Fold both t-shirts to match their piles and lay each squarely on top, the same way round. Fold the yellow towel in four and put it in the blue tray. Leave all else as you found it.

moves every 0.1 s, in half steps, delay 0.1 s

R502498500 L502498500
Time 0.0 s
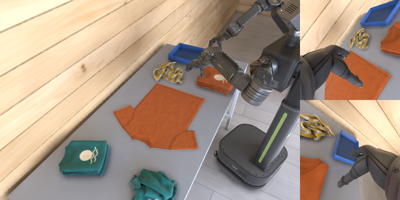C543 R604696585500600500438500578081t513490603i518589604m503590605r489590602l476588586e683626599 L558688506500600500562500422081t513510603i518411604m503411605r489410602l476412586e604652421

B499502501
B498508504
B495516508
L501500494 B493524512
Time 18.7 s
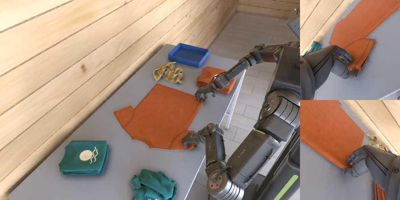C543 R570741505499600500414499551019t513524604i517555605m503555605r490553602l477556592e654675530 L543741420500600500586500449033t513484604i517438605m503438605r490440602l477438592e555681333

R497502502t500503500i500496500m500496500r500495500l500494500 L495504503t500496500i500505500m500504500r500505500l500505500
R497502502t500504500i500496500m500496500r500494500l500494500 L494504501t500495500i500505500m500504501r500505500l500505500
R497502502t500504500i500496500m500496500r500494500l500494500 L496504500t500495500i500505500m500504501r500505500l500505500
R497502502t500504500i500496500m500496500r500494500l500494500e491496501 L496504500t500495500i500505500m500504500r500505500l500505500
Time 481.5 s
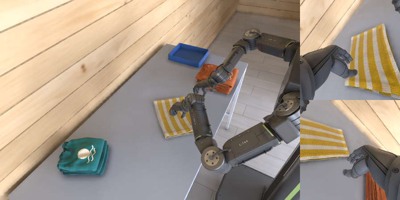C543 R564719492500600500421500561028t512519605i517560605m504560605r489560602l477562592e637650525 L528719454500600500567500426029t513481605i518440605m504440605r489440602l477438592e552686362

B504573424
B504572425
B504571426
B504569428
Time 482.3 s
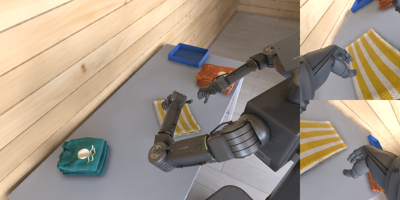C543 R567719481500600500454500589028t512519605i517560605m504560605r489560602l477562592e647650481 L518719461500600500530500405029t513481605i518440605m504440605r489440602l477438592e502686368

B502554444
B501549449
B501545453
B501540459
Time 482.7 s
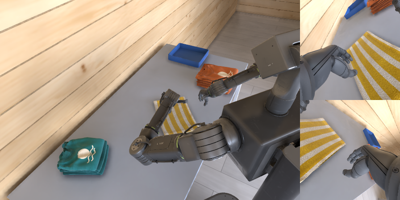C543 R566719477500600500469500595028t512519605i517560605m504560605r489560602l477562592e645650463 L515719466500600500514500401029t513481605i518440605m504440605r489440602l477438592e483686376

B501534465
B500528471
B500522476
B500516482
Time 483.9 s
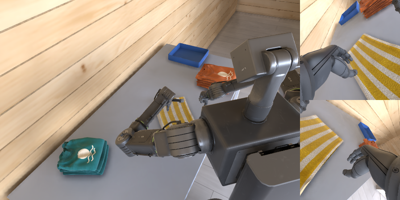C543 R566719473500600500483500599028t512519605i517560605m504560605r489560602l477562592e642650448 L514719469500600500499500400029t513481605i518440605m504440605r489440602l477438592e469686386

R477500474502500500500e473496508 L499500467502494500500e484494482
R468502462e458486513 L497502450502492500500e471488473
R463502457504498501500e447478515 L495504443502490500500e470488469
R462506452e443478514 L496508439502490500500
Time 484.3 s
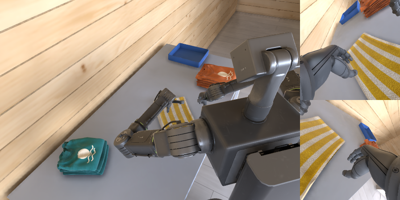C543 R563719470500600501483499599033t512516605i517563605m504562606r489563602l477564592e639649449 L514719466500600501502501400031t513482605i518439605m504439605r489439602l477437592e467686383

R462508452504498501500e438476512 L497510440502488499500
R464514451e436482510 L500514438504488501500
R466516451504498501500e433484507 L502516439504488501500
R469520450e433484505 L501520441502488500500
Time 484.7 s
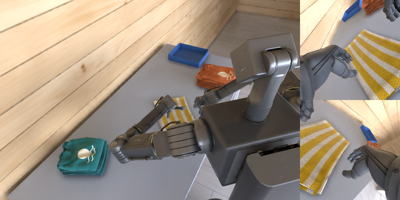C543 R557721463499600503482497598034t512516605i517563605m504563606r489563602l477564592e630646451 L513720456500600503508503400031t513482605i518439605m504439605r489439602l477437592e463686377

R472520451504498501500e432482503 L502522445502486500500
R478522454e436488500 L504524448502486500500
R482524455504498501500e447500498 L505524452504488501500
R487528458504498501500 L504528456504492501500
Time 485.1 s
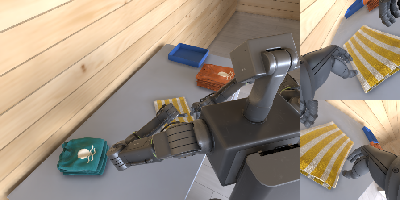C543 R552724455499600504481495598034t512516605i517563605m504563606r489563602l477564592e619643452 L513724447499600504515504401031t513482605i518439605m504439605r489439602l477437592e462687370

R491532459506498501500 L507532459506496501500
R494536462506500501500e465534492 L509538463506498501500
R498540465506500501500e461524493 L508542467506498501500e509516463
R501540469e453514491 L508542473506498501500e512520466
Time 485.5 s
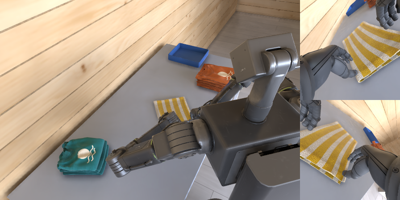C543 R550729449498600507480493598034t512516605i517563605m504563606r489563602l477564592e613647451 L514729441499600507519507402031t513482605i518439605m504439605r489439602l477437592e462689364

R502538474504502499500e451508491 L507540477505498503500
R503526480504502499500e463502493 L506528485
L504516493
hold
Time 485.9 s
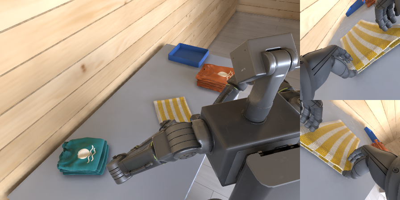C543 R550735445497600509480490598034t512516605i517563605m504563606r489563602l477564592e607648450 L515735437500599510518510402031t513482605i518439605m504439605r489439602l477437592e463691358

R500500498
hold
hold
R500498498501498496500 L502500500499500504500
R500500498501496496500 L502500500499504504500
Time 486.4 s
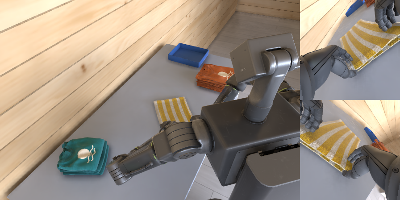C543 R550736445496599510480490597034t512516605i517563605m504563606r489563602l477564592e606648450 L515736437500599511518511402031t513482605i518439605m504439605r489439602l477437592e463691358

R500502498501492496500 L502502500499506504500
R500504498500490498500 L502504500500508502500
R500506498500488500500 L502506499500512502500
R502510499500486500500e514510501 L502510499500512500500
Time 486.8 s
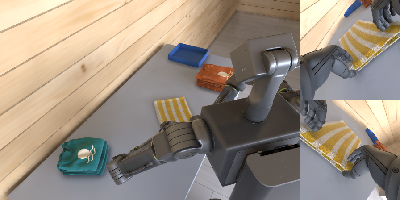C543 R550737444498599510475490596034t512516605i517563605m504563606r489563602l477564592e605648450 L515737437499599511514511402031t513482605i518439605m504439605r489439602l477437592e462691358

R502512499500486500500e520520501 L502512499500514500500
R502514499500488500500e524522501 L502514499500512500500
R502518499e521530499 L502518499
R502522499e517530498 L502522499
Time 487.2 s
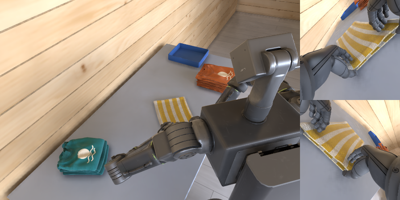C543 R550739444497600510468490594034t512516605i517563605m504563606r489563602l477564592e608650450 L515739437499599511507511401031t513482605i518439605m504439605r489439602l477437592e461689358

R502518499e511526496 L502518499500502500500
hold
hold
hold
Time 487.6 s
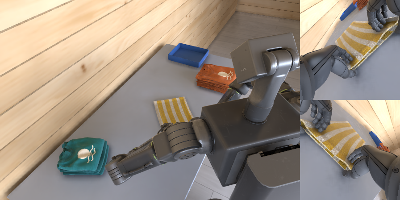C543 R550741444497599510468490594034t512517604i517564605m504563605r489563602l477564592e610654450 L515741437499599511506511401030t512482605i518439605m503439605r489438602l477437592e462690357

hold
R500508502t500505500i500496500m500495500r500495500l500494500 L502508500t500495500i500505500m500505500r500505500l500506500
R499508504e511516498 L501508504
R499508506i500496500m500495500l500495500e515522497 L501508506i500505500m500505500r500505500l500505500
R500508508t501506500i500496500m500495500r500495500l500495500e519526496 L500508508t501494500i500505500m500505500r500506500l500505500
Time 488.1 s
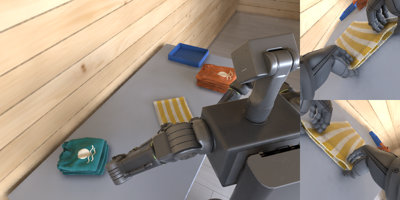C543 R549741444497599510468490594030t512517605i517561605m504560605r489559602l477559592e610654450 L515741437500599511505511401026t512480605i518442605m503442605r489442602l477442592e462690358

R500508508t501505500i500496500m500495500l500495500e517520498 L501508506t500494500i500505500m500505500r500506500l500505500
R500508508t501506500i500496500m500495500r500495500l500495500e517524496 L501510506i500505500m500505500r500506500l500505500
R501508506t500506499i500496500m500495500r500495500l500495500e515522495 L501510506t500493499i500506500m500505500r501506500l500505500
R501508506t500506499i500496500m500496500r500495500l500495500e515522495 L501510506t500493499i500506500m500505500r501506500l500505500
